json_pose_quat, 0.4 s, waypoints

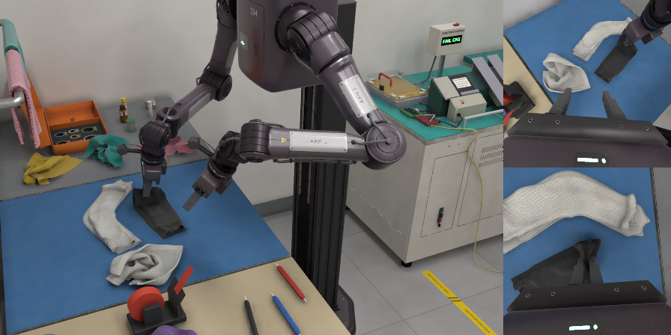R 442 -86 844, 18 -21 -96, -19 -97 18, 8. L 381 192 964, 41 -41 -81, -71 -71 0, 59. Base. Camera 734 1334 1744, -36 -79 -50, -91 41 -1
{"right": {"position": [0.442, -0.086, 0.844], "rotation": [0.098, 0.986, -0.088, 0.099], "gripper": 0.008}, "left": {"position": [0.381, 0.192, 0.964], "rotation": [0.115, 0.880, -0.364, 0.282], "gripper": 0.059}, "base": [0.000, 0.000, 0.000]}

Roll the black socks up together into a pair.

{"right": {"position": [0.440, -0.072, 0.842], "rotation": [0.214, 0.971, -0.018, 0.102]}, "left": {"rotation": [0.114, 0.882, -0.361, 0.281]}}
